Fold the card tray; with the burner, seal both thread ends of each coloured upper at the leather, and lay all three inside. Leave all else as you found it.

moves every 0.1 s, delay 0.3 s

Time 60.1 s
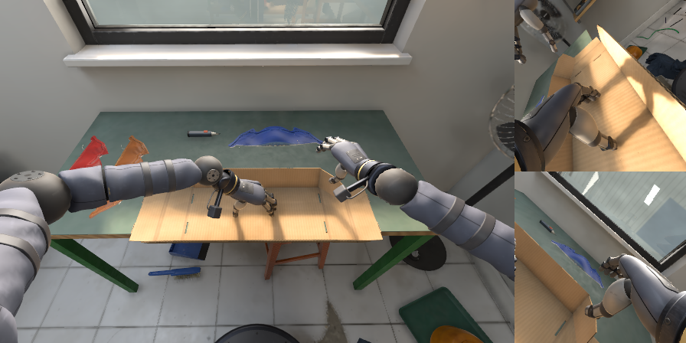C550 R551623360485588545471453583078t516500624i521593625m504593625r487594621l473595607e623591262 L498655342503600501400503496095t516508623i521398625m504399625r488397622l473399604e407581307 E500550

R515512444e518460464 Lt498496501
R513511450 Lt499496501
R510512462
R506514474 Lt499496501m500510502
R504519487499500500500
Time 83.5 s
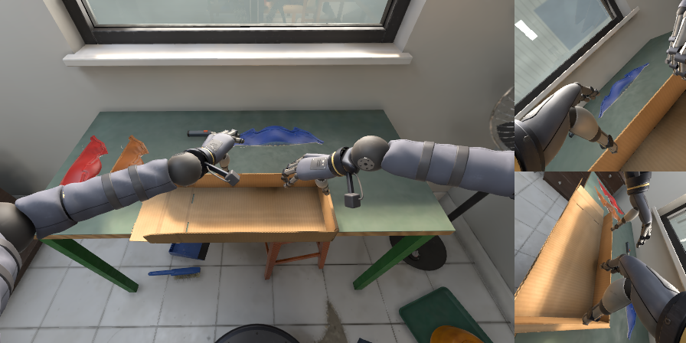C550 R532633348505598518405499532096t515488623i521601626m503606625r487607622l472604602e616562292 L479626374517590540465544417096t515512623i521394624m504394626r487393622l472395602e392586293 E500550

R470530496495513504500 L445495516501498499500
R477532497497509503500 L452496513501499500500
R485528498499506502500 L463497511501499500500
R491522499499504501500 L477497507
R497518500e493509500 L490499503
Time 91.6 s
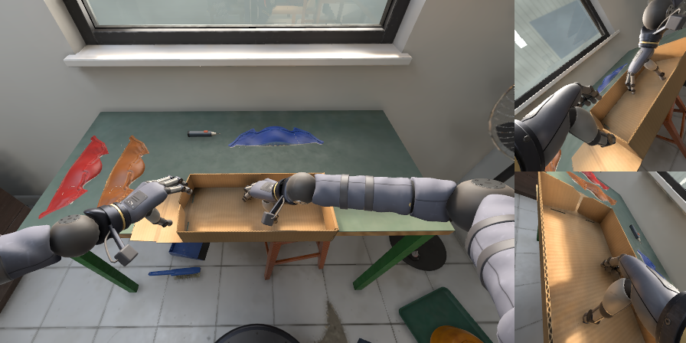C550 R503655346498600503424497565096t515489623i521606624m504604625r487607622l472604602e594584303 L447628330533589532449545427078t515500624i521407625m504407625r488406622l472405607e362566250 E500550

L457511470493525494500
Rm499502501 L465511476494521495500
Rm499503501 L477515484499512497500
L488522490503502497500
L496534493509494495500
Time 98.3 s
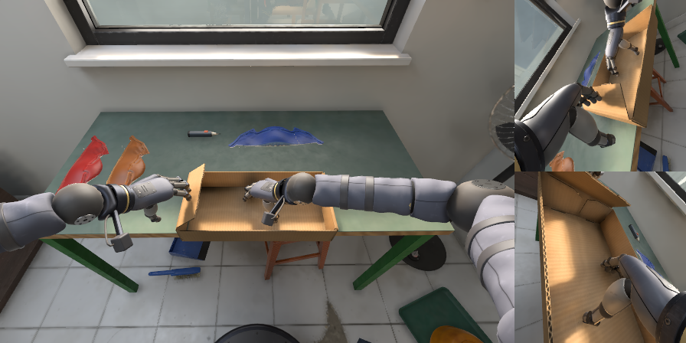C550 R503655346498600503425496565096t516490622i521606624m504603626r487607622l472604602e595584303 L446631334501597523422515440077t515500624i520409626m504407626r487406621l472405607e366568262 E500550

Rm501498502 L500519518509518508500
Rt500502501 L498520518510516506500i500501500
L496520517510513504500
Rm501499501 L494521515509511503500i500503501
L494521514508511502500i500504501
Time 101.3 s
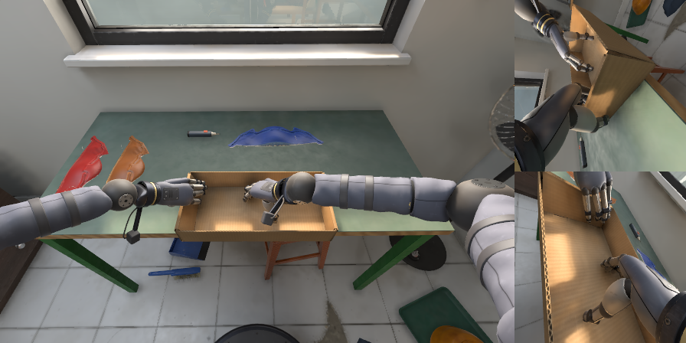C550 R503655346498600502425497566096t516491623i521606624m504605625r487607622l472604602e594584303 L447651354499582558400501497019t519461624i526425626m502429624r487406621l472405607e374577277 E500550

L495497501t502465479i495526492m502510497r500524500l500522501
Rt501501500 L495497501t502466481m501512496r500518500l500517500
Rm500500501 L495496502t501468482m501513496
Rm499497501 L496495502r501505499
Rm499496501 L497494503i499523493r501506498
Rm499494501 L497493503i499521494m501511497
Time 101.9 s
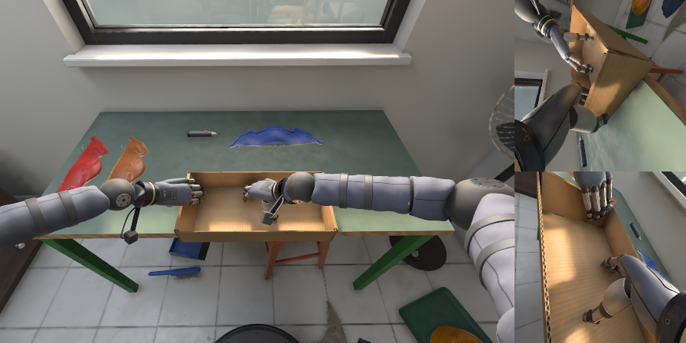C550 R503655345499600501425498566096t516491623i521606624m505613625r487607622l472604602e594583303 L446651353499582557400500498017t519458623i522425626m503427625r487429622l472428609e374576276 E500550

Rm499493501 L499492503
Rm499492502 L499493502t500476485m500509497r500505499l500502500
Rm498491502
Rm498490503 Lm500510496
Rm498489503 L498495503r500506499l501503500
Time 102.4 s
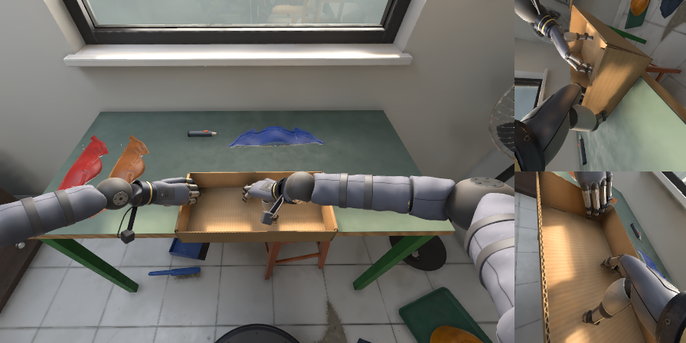C550 R503655345499600501424498565096t516490622i521606624m505613624r487607622l472604602e594583303 L445651353499582557400500498004t519452621i522433624m504432624r488432621l472431609e373575275 E500550

Rm498487503
Rm498486503
Rm498485503 Lt499476486r500507498
Rt500502500m498484503
Rm498483503 L499497502500499497500t498481490i499513496m500509497r500506498l500502499
Rm499482504 L500500502500499493500t497485492i500511497m500508497
Rm499482504 L500504503501499491500t497488494i500509498m500507498r501505499
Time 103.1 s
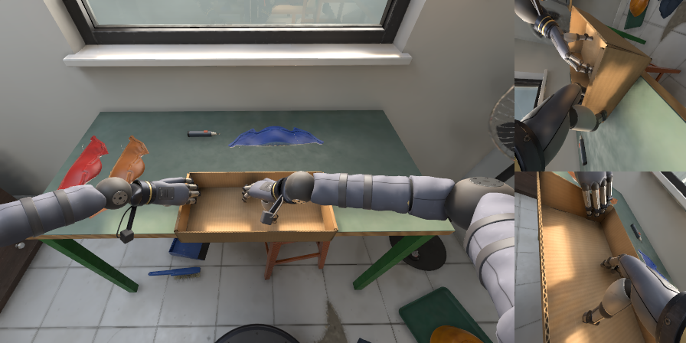C550 R502655345499600501424498565096t516490622i521606624m504612624r487607622l472604602e594583303 L444650353499582557400499499004t519452621i522433624m504433624r487432621l473432610e373575275 E500550

Rm499482504 L499507503501499490500t497489495i500507499m500505498r501504499l500501500e501514492
L498511503500499490500t497490495i499505499r500503499l500501500e502519489
Rm500483503 L498516503499499490500t497491496i499504499m500504498e505525487
Rt500502501m501484502 L497519503499498492500t499491497i499503500m500503499l501502500e506524489
L497519503499498495500t502491497r500503499e506518493
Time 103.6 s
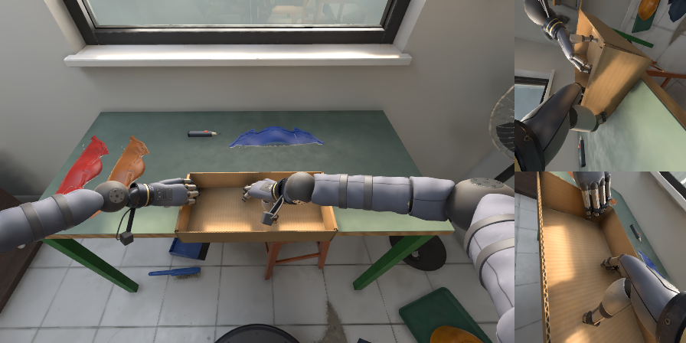C550 R502655346498600502424497565096t516489622i521606624m503608625r487607622l472604602e594584304 L445652354507582557400510499005t518454622i523435625m504433624r488432621l472431609e373578274 E500550

L497520503t504488495i499505498m501501500r501502500l501502500e505514497
L497523503i499505498r501502500l501502500e506513498
L497524502
Rm501488501 Lm500501500l500502500
Rm501490501 Lt505489496l500501500
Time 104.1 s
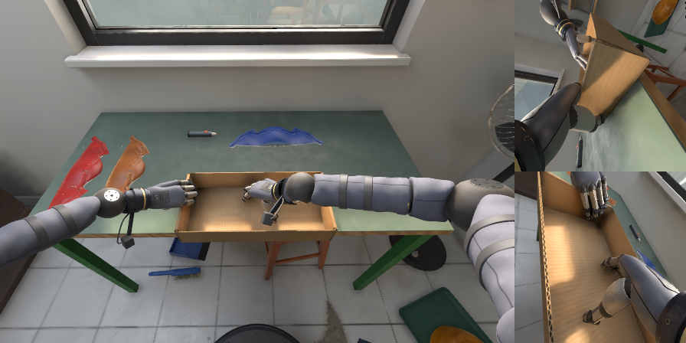C549 R502655346498600503424497565096t516491622i521606624m503604626r487607622l472604602e594584304 L445654355516580557402521498005t513455622i522436625m504433623r487431621l472428609e374586271 E500550

hold
Rm501491501
Rm501492501
R504509500m501493501 L498519503501501504500t506480490i499510497m500505499r500504499
R505499500 L499513503501501509500t508471483i499515495m500507498r500505499
R505487501m500493502 L501508503502501511500t508471483m500508498
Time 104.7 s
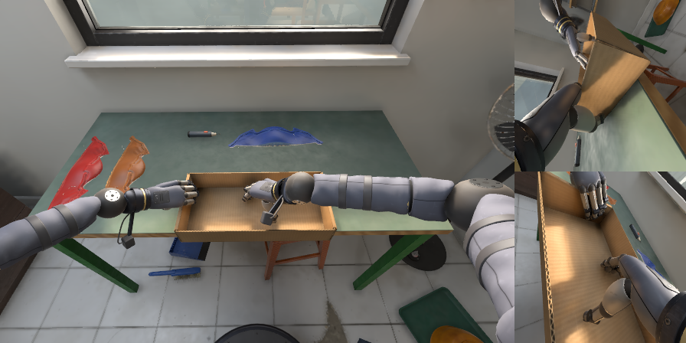C549 R502655347498600502424497565096t516492623i521606624m504603626r487607622l472604602e593584305 L444655355516581556402522496005t512454622i521436624m504433624r488430622l472426609e374586271 E500550

R504476504t500497500m500496501 L501503503502501511500i500517494r501506499l500502500
R506470505500499501500t500496500m500506499 L500501502502500508500l500502500
R511468506503499503500m500508498 Lt507471482m500508497l500502500
R517466506505500506500m500508498e524481491 L500502505i499518493l500502500
R520463507506500507500 L500502512501501501500l500503500
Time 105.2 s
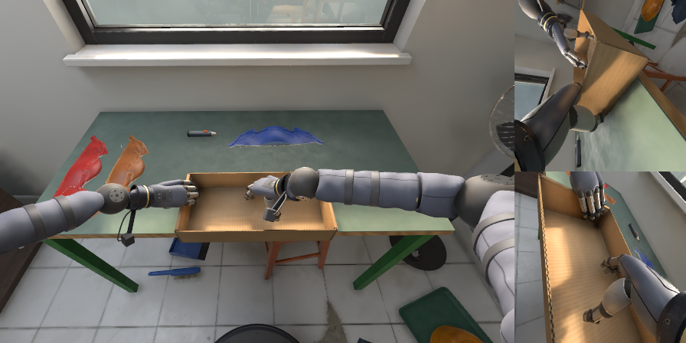C550 R505650345500600501425499566096t516491623i521606624m504597627r487607622l472604602e596580303 L445654354506583556400509498003t513453621i521435625m504433624r487431622l472428609e373577275 E500550

R519467508505500507500 L500502520e509506511
R515474507504500506500t499500500 L500503523501501501500e510506512
R510485505 L500502523501501501500r500504499l500503499
R504494502501500501500 L500502522501501501500
L499502522501501500500
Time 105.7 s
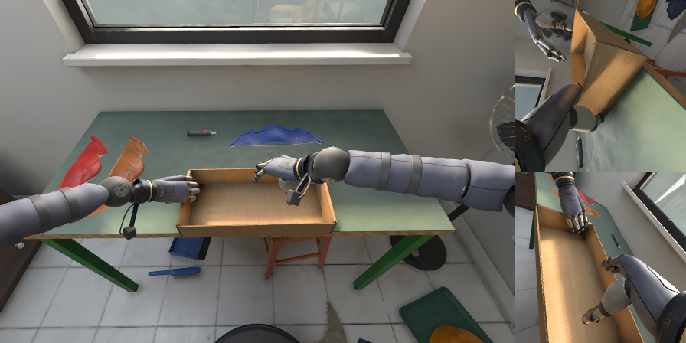C550 R512631348490599509425487565096t516488623i521606624m504606625r487607622l472604602e608571298 L445654358505582556400506499003t514453621i521435625m504433624r488432622l472431610e375577278 E500550

L499503522501501500500
L500502517
hold
hold
hold
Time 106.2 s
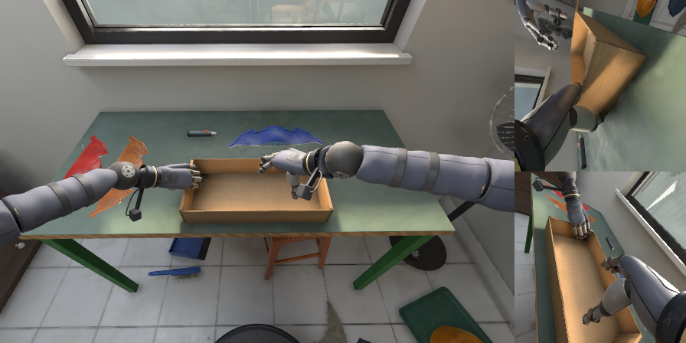C550 R515627350487598511425483564096t515488623i521606624m504606625r487607622l472604602e611569296 L445654370506582556400506502003t514453621i521435625m504434624r488433622l472432609e381582284 E500550

hold
hold
R500500500 Lt505470482m501507498r500504499l501502500
R500500499
hold
hold
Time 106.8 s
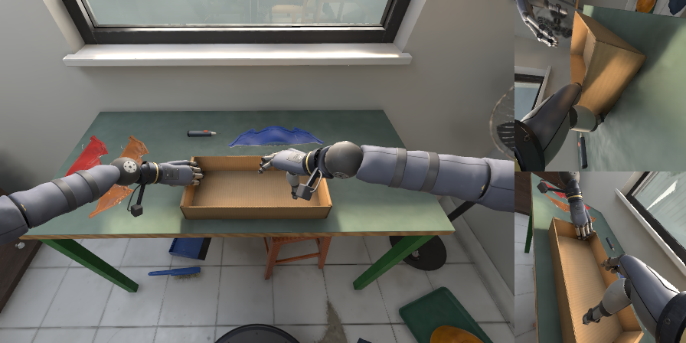C550 R515627349487598511425483564096t515488623i521606624m504606625r487607622l472604602e611569296 L445654372506582556400506502003t514453621i521435625m504434624r488433622l472432609e383582285 E500550

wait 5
R513495498500497504500 L500502500t503475486i499515495m500506498r500503499l501501500
R527489496499495509500 Lt501490495i500506498m500502499r500501500
R534486496499494511500 L500501500t500501500i500499500m500499500r500499500l500499500
R533487497499494511500 Lt500502500i500498500m500498500r500498500l500498500
R532487498499495511500e522499470 Lt500503500i500497500m500497500r500497500l500496500
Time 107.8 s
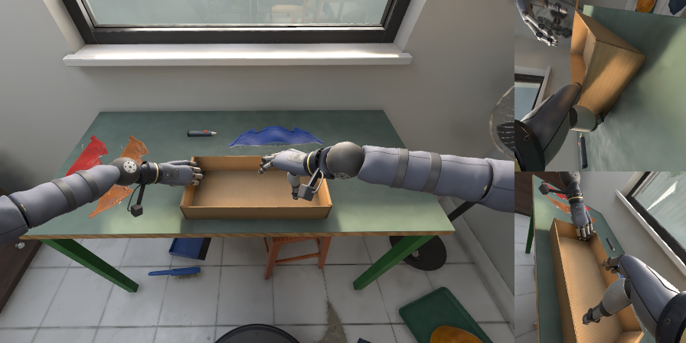C550 R517627349485598511425481563096t515488623i521606624m504606625r487607622l472604602e613568294 L445654372506582556400506502003t514453622i521435625m505434624r488433622l473432609e383582285 E500550

R536485497501495511500e522516461 L500501500t500503500i500496500m500496500r500496500l500495500
R545482493505494511500 Lt500521502i500488501m500489501r500489500l500490500
R553479491509494511500 L500499499t501524503i500488501m500489501l500491500
R554477491512496509500 L500497499t501520501i500493500m500494500r500495500l500496500
R550479491514498507500 L500493500t501511500i499500500m499501500r500501500
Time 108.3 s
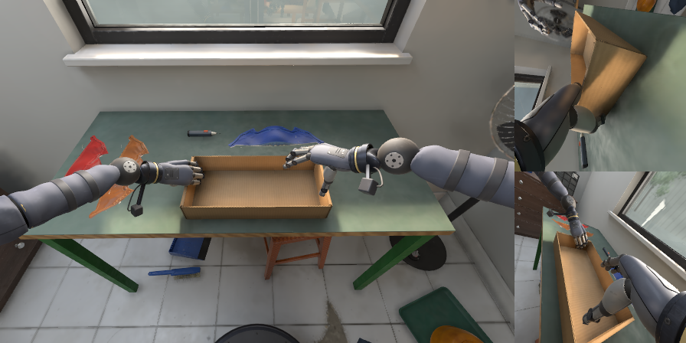C550 R534619346465593508424466556096t515488623i521606624m504606625r487607622l472604602e627565277 L445653372506582557400506502011t514457622i522431625m505430624r488429622l473428609e383582285 E500550

R539483493512499505500 L500484500i499504500
R527489495509499503500 L500475499m500503500e492481501
R513495498 L500467500i500502500m500501500
R504499500501499501500 L500465501499498500500
L499468502497493498500
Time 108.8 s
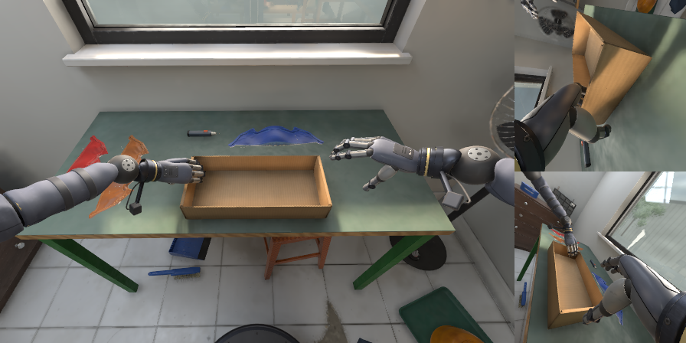C550 R559607342451584525428445542096t515488623i521606624m504606625r487607622l472604602e635564254 L445650372505582557400505502044t515481624i521422626m504422625r488422622l473421609e381580285 E500550

L498473505495486496500
L497481509494479494500
L496487512492475492500
L495492514491474492500
L494496516491473492500e505498507
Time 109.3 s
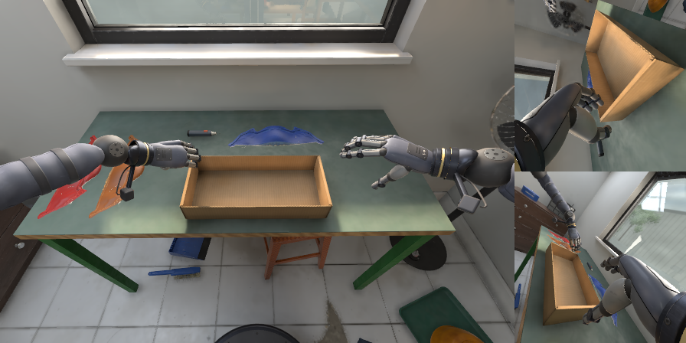C550 R563606342449582527428442539096t515488623i521606624m504606625r487607622l472604602e636563252 L444633373502584554401508491043t515482624i521424626m504423625r488423622l473421609e377568285 E500550

L494498516491473492500
L493499515491472492500
L493498515491472492500
L493499515491472492500
L493499515491472492500
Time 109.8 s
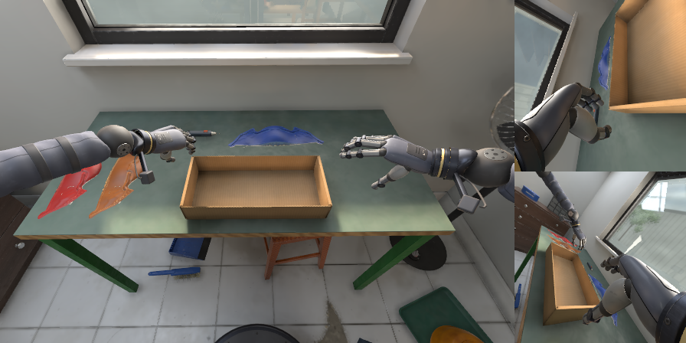C550 R563606342449582527428442539096t515488623i521606624m504606625r487607622l472604602e636563252 L441630380491592538418515445043t515482624i521424626m504423625r488423622l473421609e379564289 E500550

L493499515491471492500
L493499514491472492500
L493499514491472492500
L493499514491472492500e516499515
L493499513492474493500
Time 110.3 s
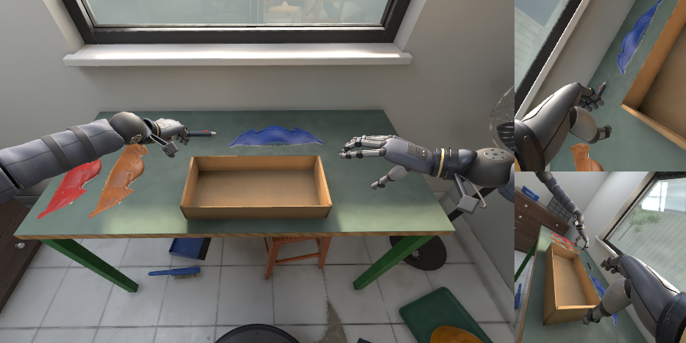C550 R563606342449582527428442539096t515488623i521606624m504606625r487607622l472604602e636563252 L437629387491598517458512410043t515482624i521424626m504423625r488423622l473421609e385569294 E500550

L496499509495484496500
L499500503
hold
hold
hold
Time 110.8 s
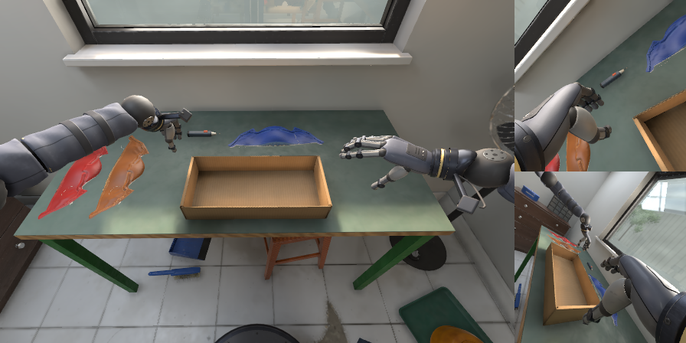C550 R563606342449582527428442539096t515488623i521606624m504606625r487607622l472604602e636563252 L434629393500600500503500400043t515482624i521424626m504423625r488423622l473421609e392569301 E500550

hold
L500499499
L500498498
hold
hold
hold
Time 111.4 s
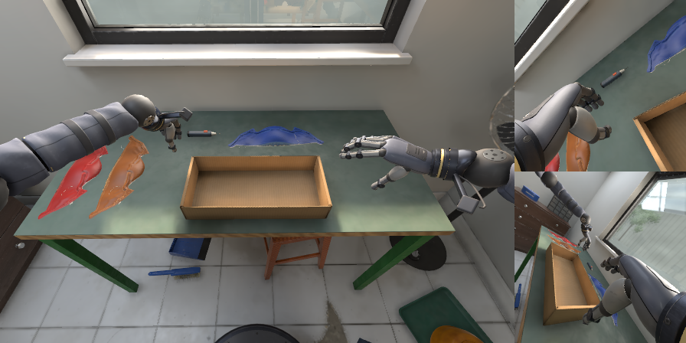C550 R563606342449582527428442539096t515488623i521606624m504606625r487607622l472604602e636563252 L434629393500600500503500400043t515482624i521424626m504423625r488423622l473421609e392569301 E500550

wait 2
Ri501500500r500484501l500495503
Ri502500500m501500500r500456492l502471507
Ri503500500r502438465l506442492
Rm502500500r503453448l507441463
Rl504468454
